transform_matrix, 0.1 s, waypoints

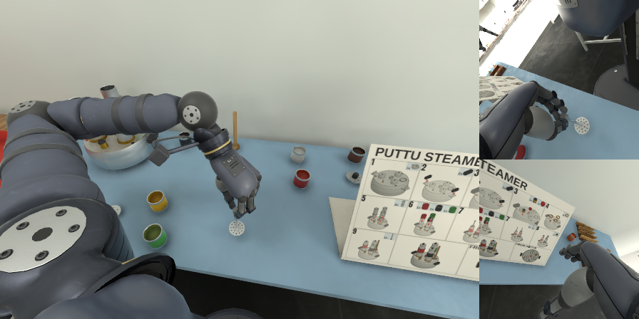R 452 -402 264, 0 0 -100, 100 0 0, 96, tips 15 -12 123, 21 106 124, 4 106 125, -13 107 122, -28 104 102. L 303 186 152, 1 0 -100, 13 99 0, 4, tips 15 -37 124, 24 -59 125, 7 -53 124, -10 -40 60, -21 -40 55. Base. Head 35 45. Camera 118 45 538, 58 40 -71, 57 -82 0
right matrix: 0.000 1.000 -0.002 0.452 1.000 0.000 0.001 -0.402 0.001 -0.002 -1.000 0.264; gripper: 0.096; thumb: 0.015 -0.012 0.123; index: 0.021 0.106 0.124; middle: 0.004 0.106 0.125; ring: -0.013 0.107 0.122; little: -0.028 0.104 0.102
left matrix: -0.991 0.134 0.005 0.303 0.134 0.991 -0.002 0.186 -0.006 -0.001 -1.000 0.152; gripper: 0.004; thumb: 0.015 -0.037 0.124; index: 0.024 -0.059 0.125; middle: 0.007 -0.053 0.124; ring: -0.010 -0.040 0.060; little: -0.021 -0.040 0.055
base: 0.000 0.000 0.000
head: 0.610 0.787

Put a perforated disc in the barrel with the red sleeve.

right matrix: 0.000 1.000 0.000 0.451 1.000 0.000 0.000 -0.400 0.000 0.000 -1.000 0.265
left matrix: -0.984 -0.175 0.005 0.300 -0.175 0.984 0.004 0.271 -0.005 0.003 -1.000 0.200; gripper: 0.000; thumb: 0.015 -0.045 0.121; index: 0.022 -0.053 0.123; middle: 0.007 -0.051 0.123; ring: -0.010 -0.041 0.058; little: -0.021 -0.041 0.053
head: 0.611 0.787
